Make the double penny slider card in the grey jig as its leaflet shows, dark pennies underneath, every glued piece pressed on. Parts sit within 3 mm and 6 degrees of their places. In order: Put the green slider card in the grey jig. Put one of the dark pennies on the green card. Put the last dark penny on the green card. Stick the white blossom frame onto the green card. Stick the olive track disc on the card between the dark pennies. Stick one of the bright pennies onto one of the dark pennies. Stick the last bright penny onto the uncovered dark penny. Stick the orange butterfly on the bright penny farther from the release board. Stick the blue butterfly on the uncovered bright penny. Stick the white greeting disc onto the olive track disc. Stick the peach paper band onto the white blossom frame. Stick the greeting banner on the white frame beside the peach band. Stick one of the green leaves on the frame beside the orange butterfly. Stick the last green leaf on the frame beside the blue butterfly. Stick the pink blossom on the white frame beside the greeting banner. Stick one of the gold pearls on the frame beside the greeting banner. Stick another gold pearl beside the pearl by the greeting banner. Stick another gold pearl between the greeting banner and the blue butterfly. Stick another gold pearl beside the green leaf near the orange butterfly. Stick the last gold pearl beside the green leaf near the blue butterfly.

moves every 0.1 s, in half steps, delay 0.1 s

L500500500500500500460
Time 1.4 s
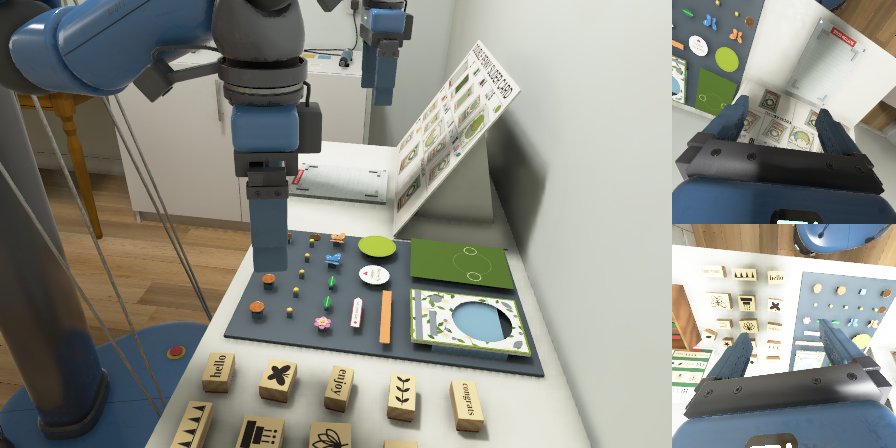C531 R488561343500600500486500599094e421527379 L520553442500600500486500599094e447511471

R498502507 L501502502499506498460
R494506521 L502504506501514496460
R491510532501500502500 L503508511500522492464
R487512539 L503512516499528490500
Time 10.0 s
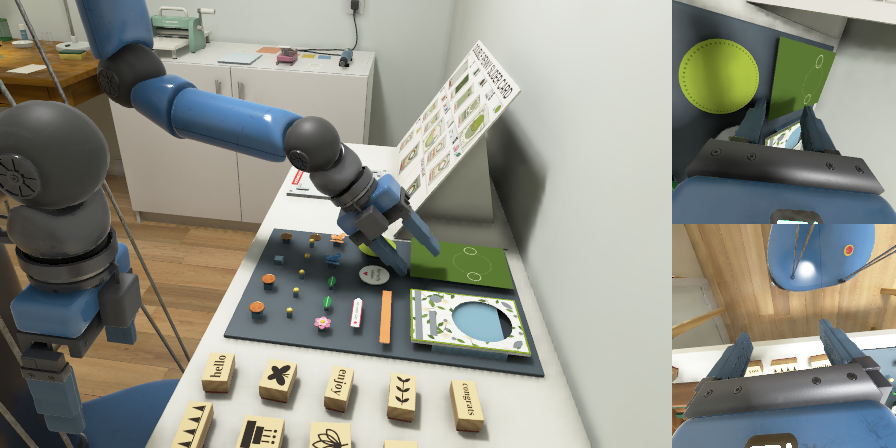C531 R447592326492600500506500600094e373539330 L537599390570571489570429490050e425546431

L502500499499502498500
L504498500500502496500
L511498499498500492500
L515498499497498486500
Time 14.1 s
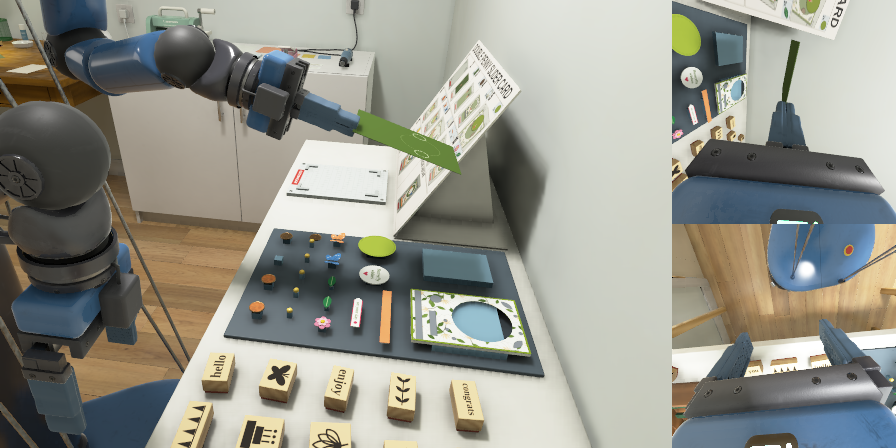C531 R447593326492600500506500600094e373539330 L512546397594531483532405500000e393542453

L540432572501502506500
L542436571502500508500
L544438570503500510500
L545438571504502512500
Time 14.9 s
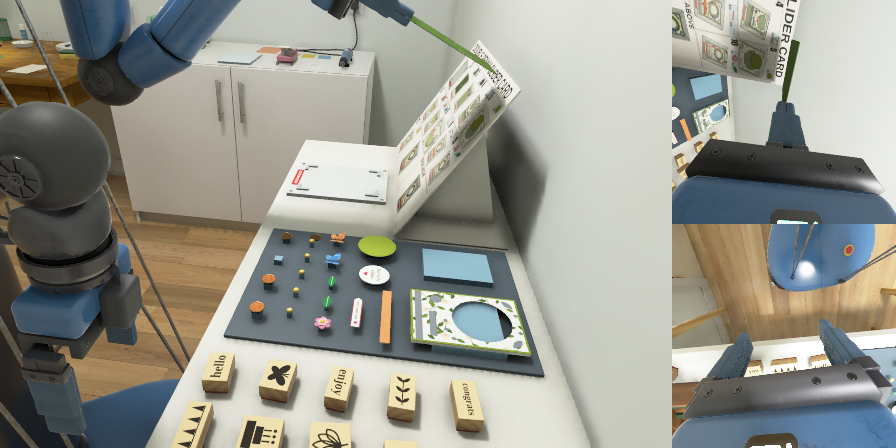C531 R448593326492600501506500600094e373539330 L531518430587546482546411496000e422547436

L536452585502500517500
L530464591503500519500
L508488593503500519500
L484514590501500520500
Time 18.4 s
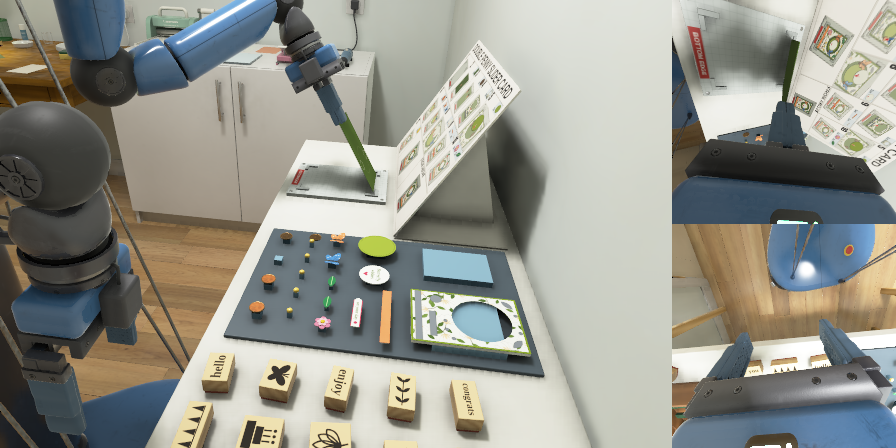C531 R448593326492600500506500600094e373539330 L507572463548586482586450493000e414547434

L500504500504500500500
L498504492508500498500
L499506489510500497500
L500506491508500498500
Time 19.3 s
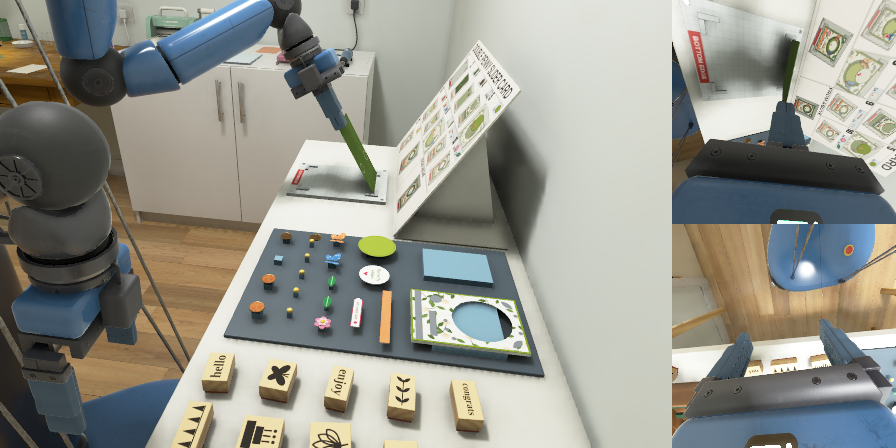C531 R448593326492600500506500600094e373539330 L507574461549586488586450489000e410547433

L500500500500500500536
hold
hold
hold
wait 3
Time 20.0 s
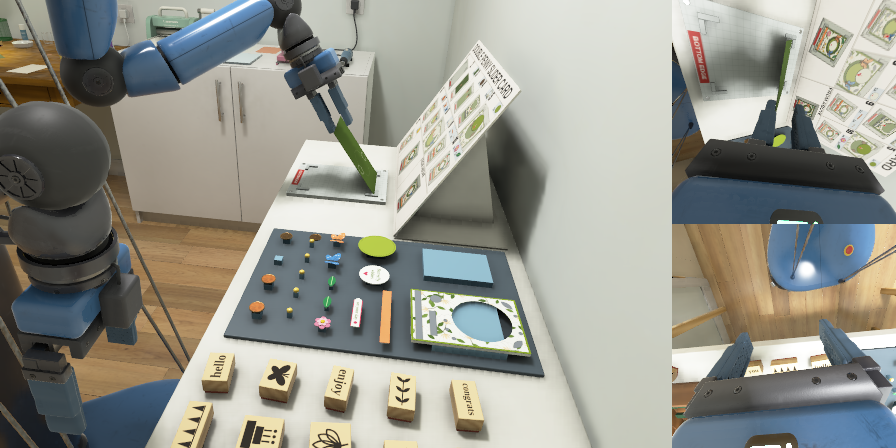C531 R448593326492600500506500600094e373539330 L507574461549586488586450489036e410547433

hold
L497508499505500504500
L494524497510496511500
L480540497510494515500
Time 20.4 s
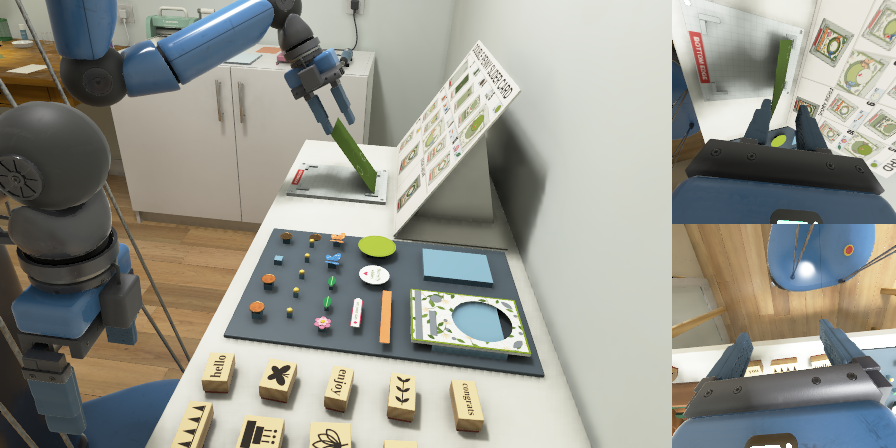C531 R448593326492600500506500600094e373539330 L506575461547588490587452488036e410547433

L464552501507498517500
L455558505504500516500
L458558506501500515500
L466558504501500515500
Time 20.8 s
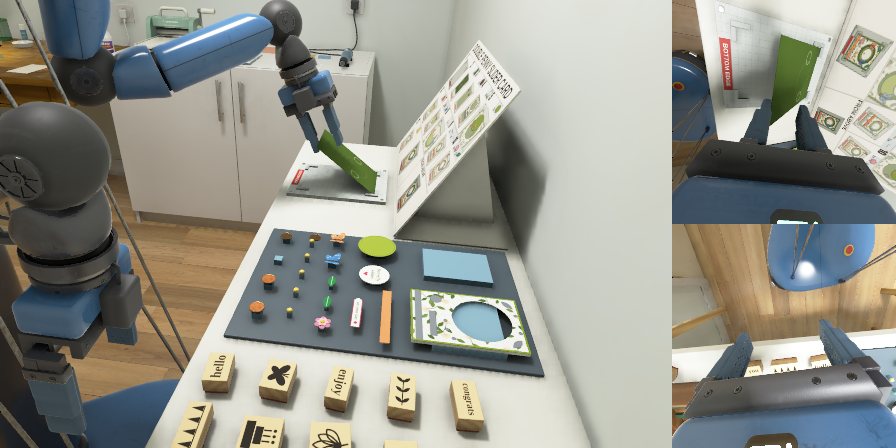C531 R448593326492600501506500600094e373539330 L499587461536593495592464488036e406546431

L475558504501500511500
L483552502501500506500
L489542501502500499500
L491528500
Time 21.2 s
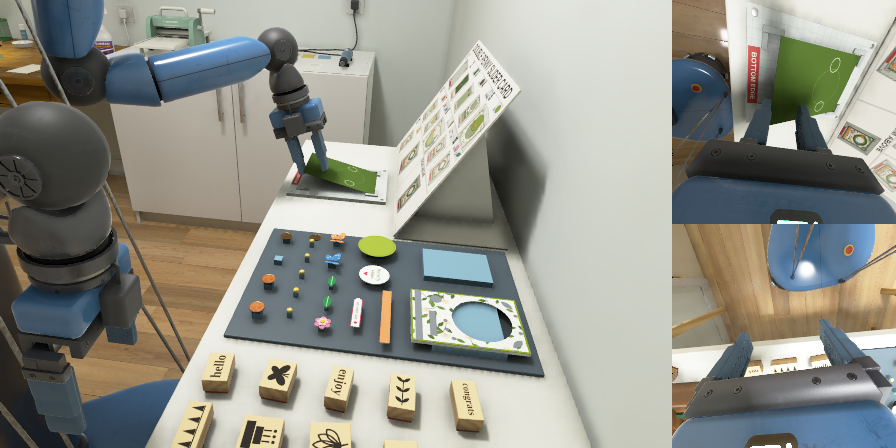C531 R448593326492600500506500600094e373539330 L494599462530595496595470488036e404546430

L491516500
L494506501
L494504501
hold
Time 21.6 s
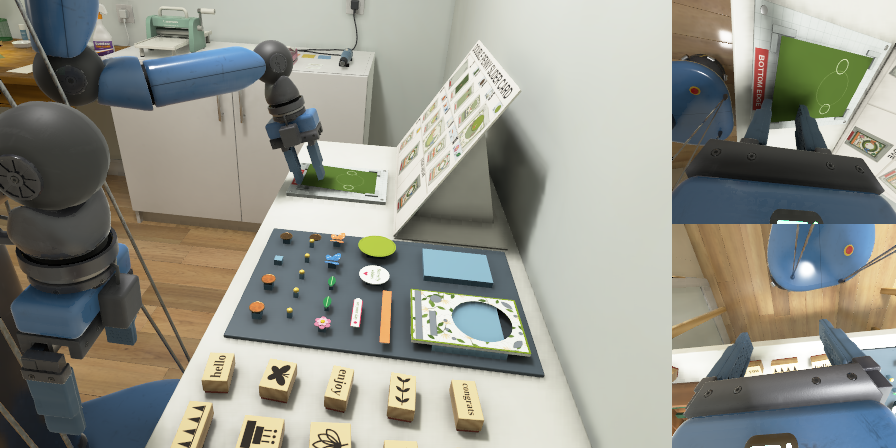C531 R447593326492600501506500600094e373539330 L492602462531595496594469488036e402545429

hold
hold
L498502501
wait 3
L500476496499494503495
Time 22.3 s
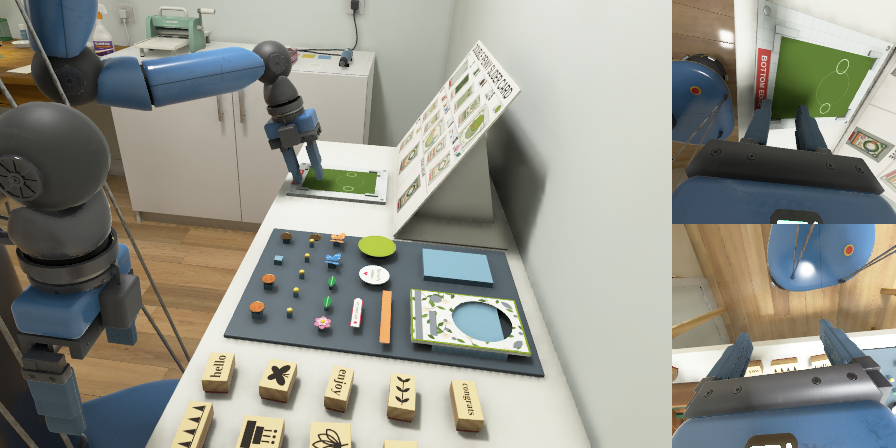C531 R448593326492600501506500600094e373539330 L492602462531595496594469488036e402545429

L503450489497488504500
L510440477497480506500
L513442464496472509500
L515452456496466509500
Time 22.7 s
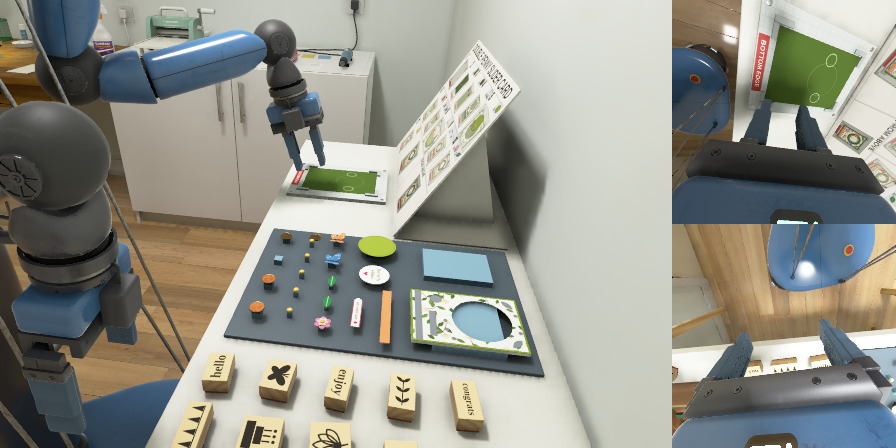C531 R447593326492600500506500600094e373539330 L493590457527596498596473503031e403546431

L516464453494466510500
L514472454494466510500
L515476456496466509500
L510482454498466508500
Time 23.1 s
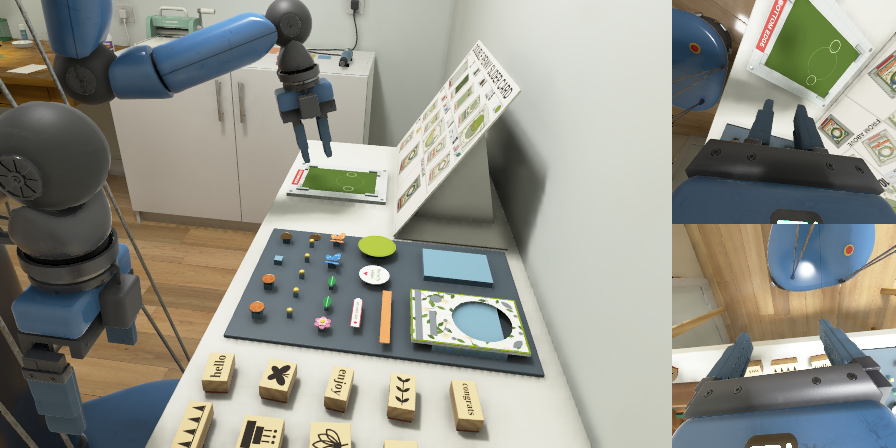C531 R448593326492600500506500600094e373539330 L497583447520598502594480529031e409546435

L505486454498466508500
L501490454497464506500
L496494454497464506500
L493496456497466506500
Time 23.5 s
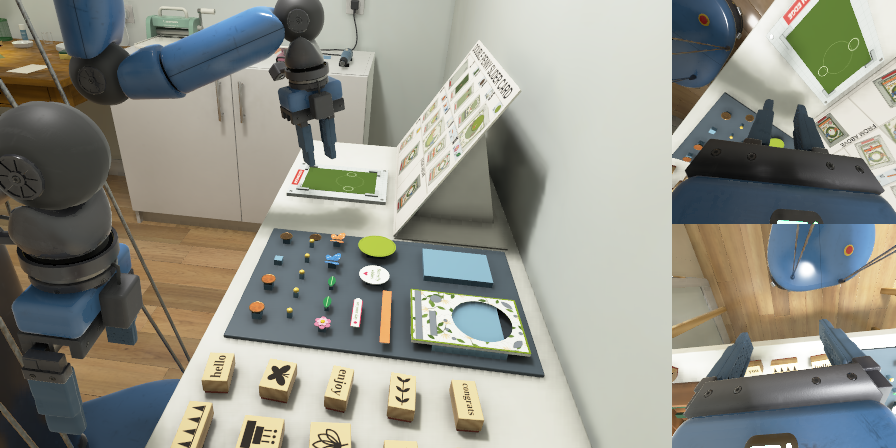C531 R448593326492600500506500600094e373539330 L497581436514599505583486554031e413547436

L491498457497466506500
L488502456497466506500
L486506456497464506500
L482508457496464505500
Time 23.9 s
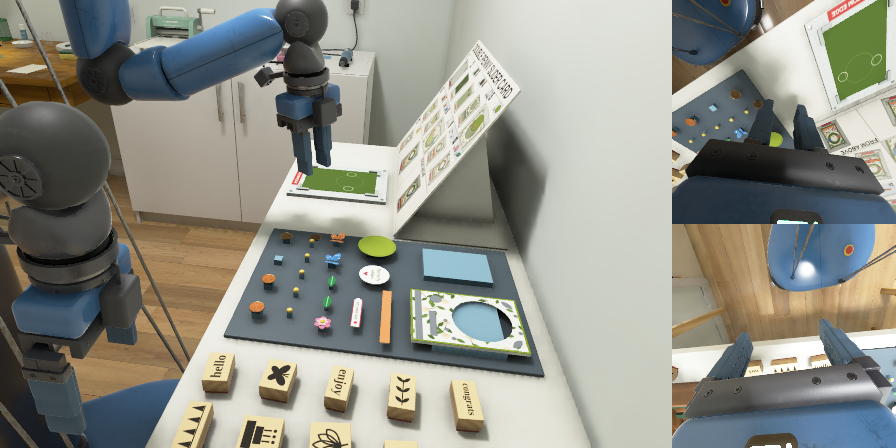C531 R448593326492600500506500600094e373539330 L495582427508600506566491575031e415547436

L482510457496466505500
L480514458496466505500
L480516458496464505500
L478524459496464505500
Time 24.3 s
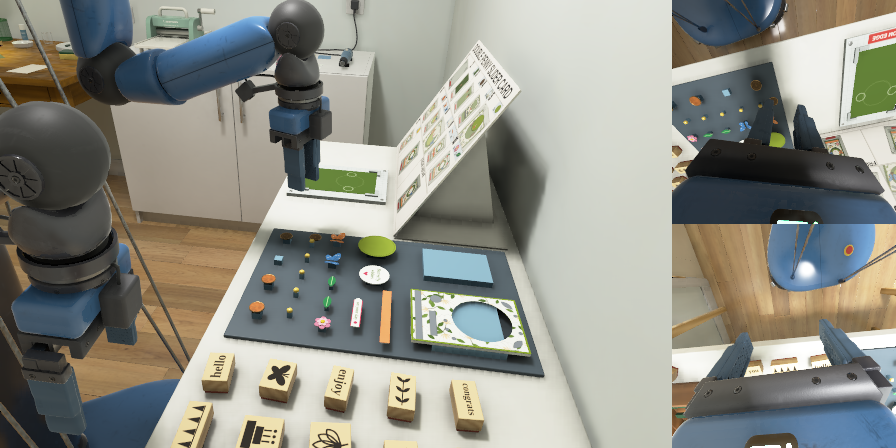C531 R448593326492600500506500600094e373539330 L490585417503600505543494590031e415547436

L478532462495466503500
L479544468495466503500
L480554475495468503500
L487552484494476501500
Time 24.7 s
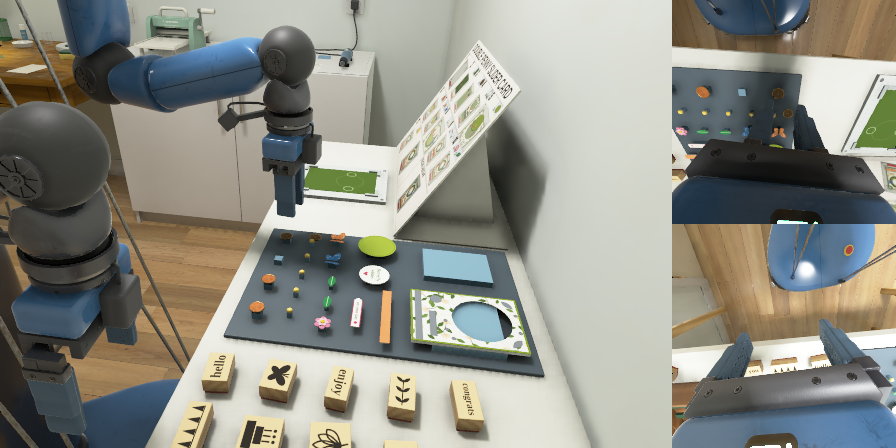C531 R448593326492600500506500600094e373539330 L486594410500600502519498598031e412547437

L494544492496486500500
L498532496
L500520500
L500514500
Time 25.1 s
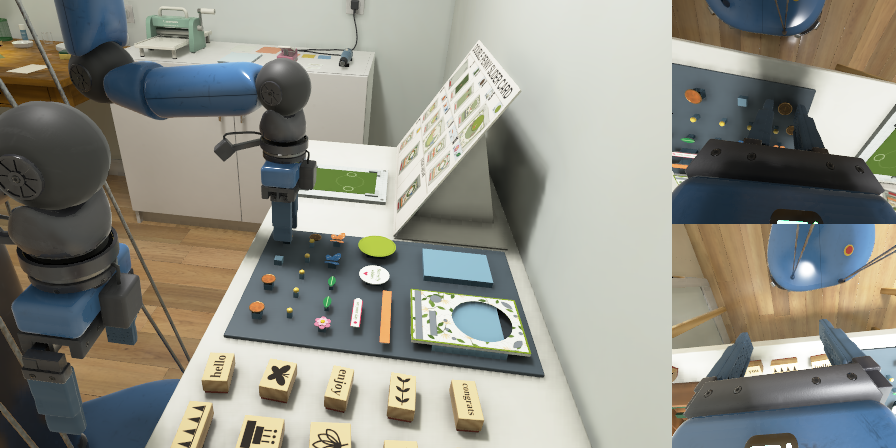C531 R448593326492600500506500600094e373539330 L485602409500600500513500599031e411547438

L500508500
hold
hold
L500500500500500500482
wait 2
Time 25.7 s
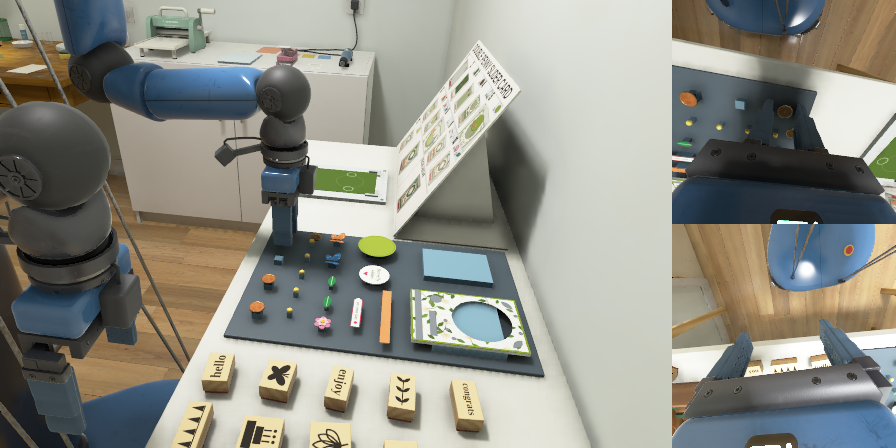C531 R448593326492600500506500600094e373539330 L485603409500600500513500599031e411547438

hold
hold
hold
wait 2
L504476512
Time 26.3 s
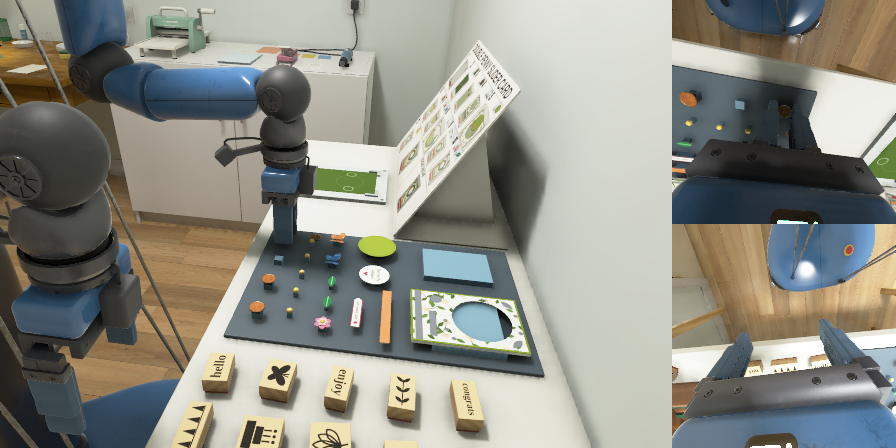C531 R448593326492600500506500600094e373539330 L485603409500600500513500599019e411547438

L510454528501500502500
L522454554502500504500
L531464576501500506500
L538476589
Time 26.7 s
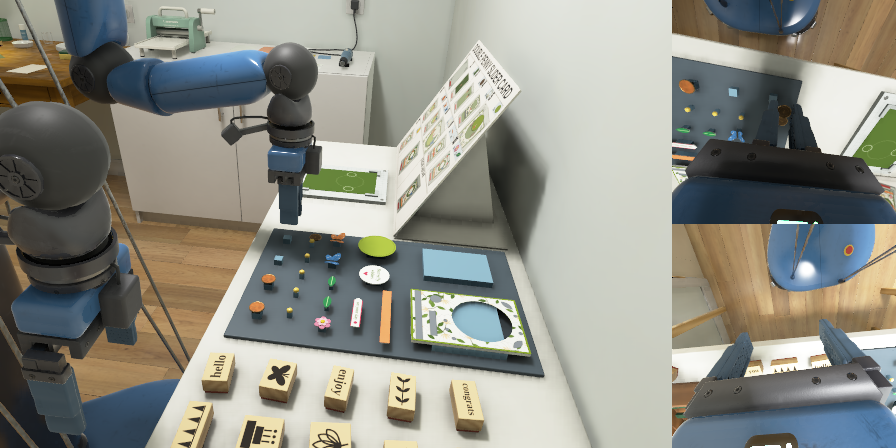C531 R447593326492600501506500600094e373539330 L488595418498600500513500599019e414547436

L542484596500500504500
L541488598
L541490598
L542496600
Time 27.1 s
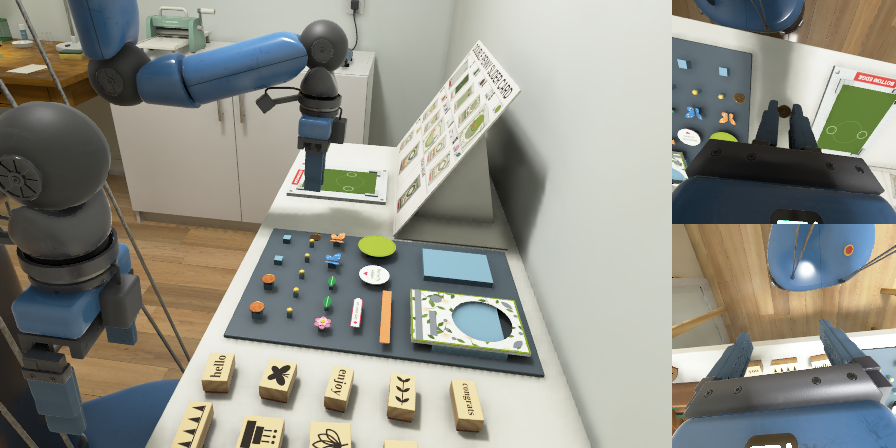C531 R448593326492600501506500600094e373539330 L497591439495600499513502599019e423547436

L543504599499500498500
L542514597500500496500
L542520596
L540526588503500496500
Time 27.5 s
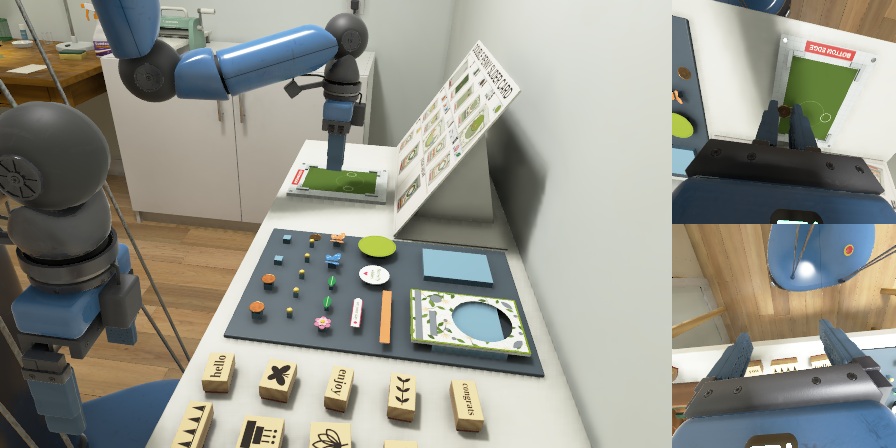C531 R448593326492600501506500600094e373539330 L506593460497600498513502599019e434545441

L536532576503500494500
L524536553
L514536531503500496500
L507530512
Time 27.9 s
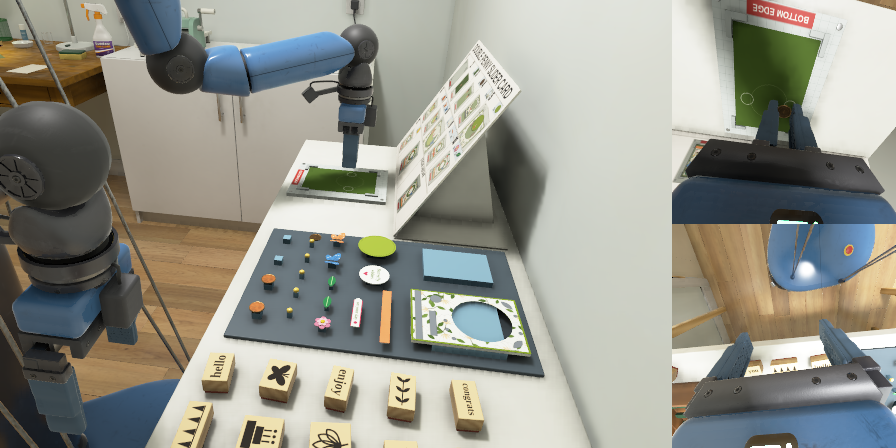C531 R448593326492600500506500600094e373539330 L513600475499600499513501599019e439543445

L501520502
L500514500
L500510500
hold
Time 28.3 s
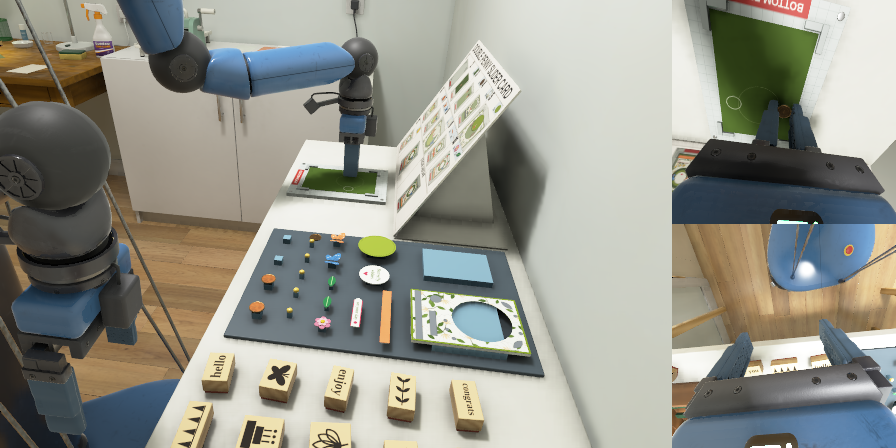C531 R448593326492600501506500600094e373539330 L513605476500600500513500599019e439543445

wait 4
L499502498
hold
hold
hold
L501502497
hold
hold
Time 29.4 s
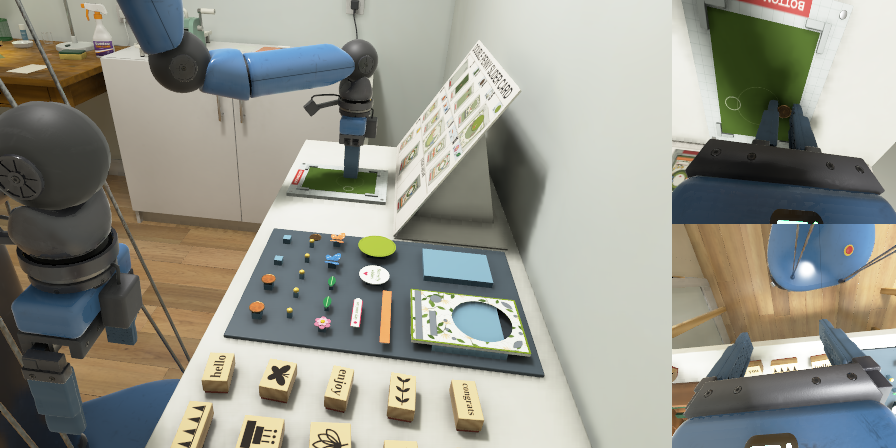C531 R447593326492600500506500600094e373539330 L513605475500600500513500599019e439543445

hold
L500502500500500500510
L500502500500500500507
hold
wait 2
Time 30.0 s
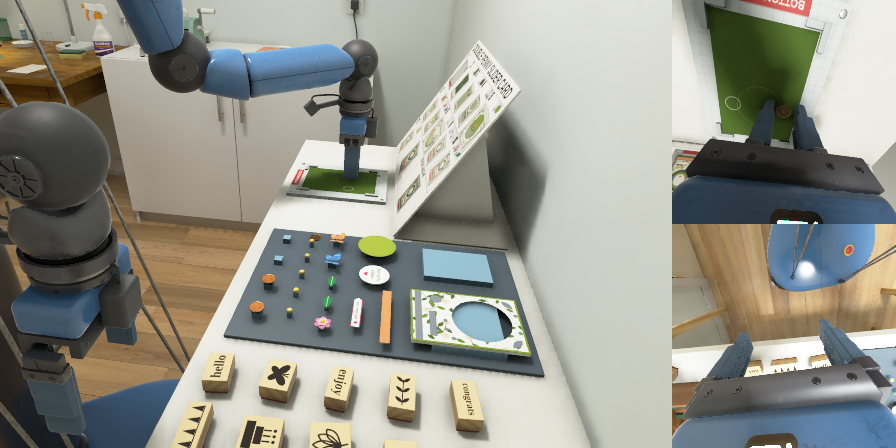C531 R447593326492600500506500600094e373539330 L513605475500600500513500599026e439543445

hold
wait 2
L498476492498504501503
L495452482498508501500
L490440460500516500500
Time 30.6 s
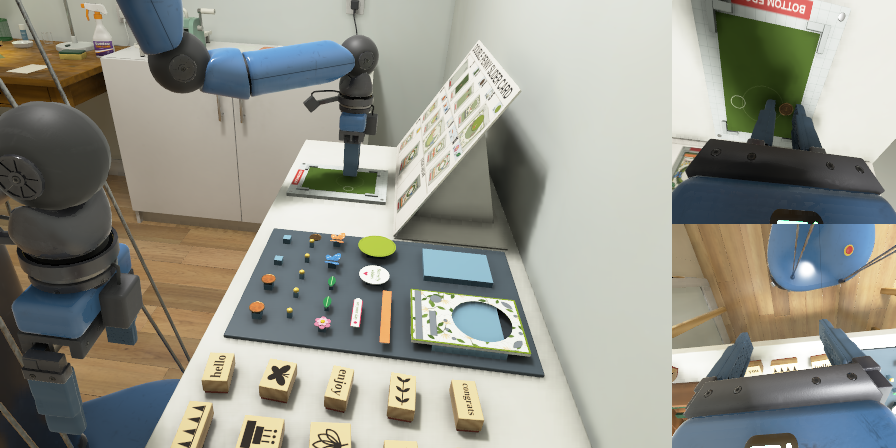C531 R448593326492600500506500600094e373539330 L513600474500600499516501599029e439544445

L482442435500526500500
L477454422501532502500
L477466417499536503500
L479476421498536501500
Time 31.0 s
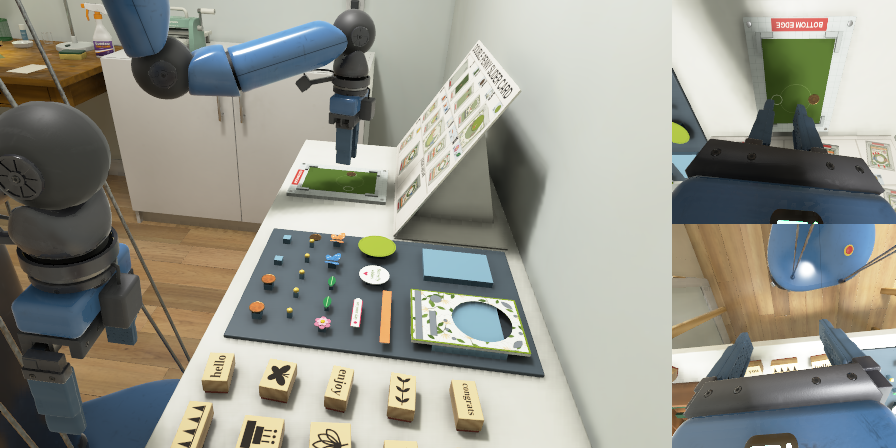C531 R447593326492600500506500600094e373539330 L509589458499600500538500593029e433545440

L478484424498536501500
L478492424498536501500
L479496425500536500500
L478504424500536500500
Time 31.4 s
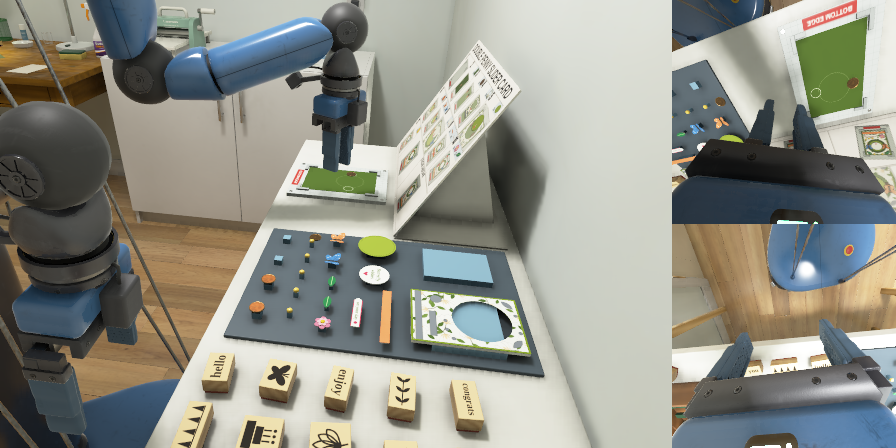C531 R448593326492600500506500600094e373539330 L504587441499600500562500579029e427546436

L479510421498536501500
L478522419497536499500
L478532419499536498500
L478544428500532500500
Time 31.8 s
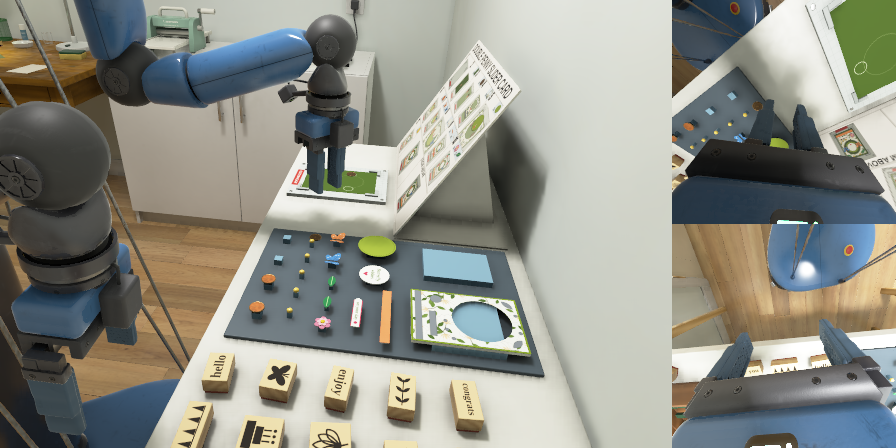C531 R448593326492600500506500600094e373539330 L499591423500600501581500558029e421547435

L483552441497524499500
L490552460497516499500
L494546480
L499532494499502498500
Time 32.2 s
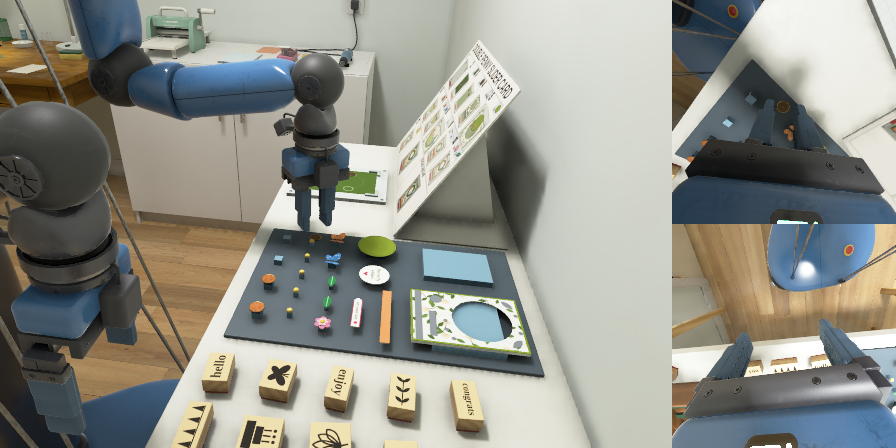C531 R448593326492600500506500600094e373539330 L496602414500600500588500547029e419547435

L500522500
L500514500
L500508500
hold
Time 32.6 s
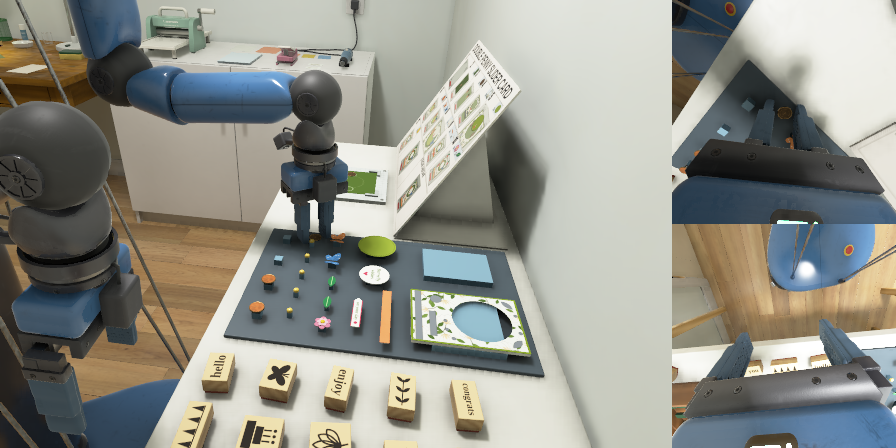C531 R447593326492600500506500600094e373539330 L496606413501600500588500547029e419547435

hold
hold
L500504500500500500484
hold
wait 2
